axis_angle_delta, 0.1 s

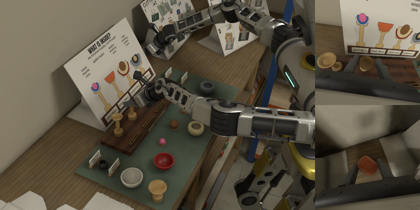R 527 -639 44, 52 -37 -77, -58 -81 0, 56. L 596 -205 124, 58 -51 -64, -66 -75 0, 51. Base. Camera 576 841 992, -6 -76 -65, -100 7 0

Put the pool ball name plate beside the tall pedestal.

right position: -2.4 1.5 1.5; rotation: 0.73 -0.68 -0.01 0.1; gripper: 4.9
left position: 0.2 0.8 1.7
base: 0.0 0.0 0.0
